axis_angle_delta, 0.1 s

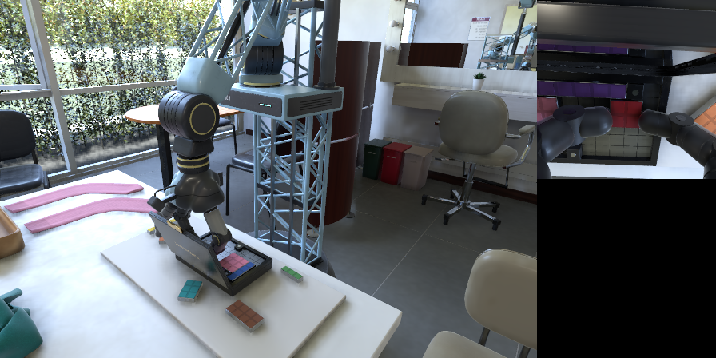R 588 404 41, -1 -1 -100, 11 -99 0, 23, tips 0 -25 158, 30 110 167, 0 21 160, -30 111 167. Base. Camera 887 933 438, -63 -68 -38, -74 68 1

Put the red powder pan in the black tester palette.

position: 0.0 0.0 0.0; gripper: 2.1; thumb: 0.0 0.1 0.0; index: 0.0 0.0 0.0; middle: 0.0 -0.1 0.0; ring: 0.0 0.0 0.1
base: 0.0 0.0 0.0
